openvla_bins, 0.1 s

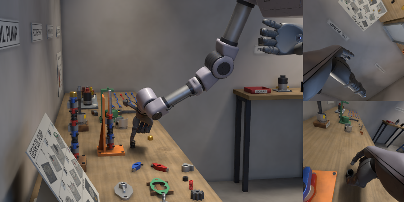R -76 154 1879, -34 92 18, 20 -12 97, 24, tips 15 20 124, 23 73 125, 5 44 74, -11 40 66, -27 38 60. L 317 -131 988, -19 4 -98, 98 -4 -19, 96, tips 15 12 123, 26 -105 124, 5 -106 125, -16 -106 122, -40 -102 103. Base. Camera 504, 0 -99 -16

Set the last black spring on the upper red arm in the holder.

128 133 129 128 128 128 63 128 128 128 128 128 128 128 128 128 128 128 128 128 128 128 128 128 128 128 128 128 255 128 128 128 128 128 128 128 128 128 128 128 128 128 128 128 128 128 128
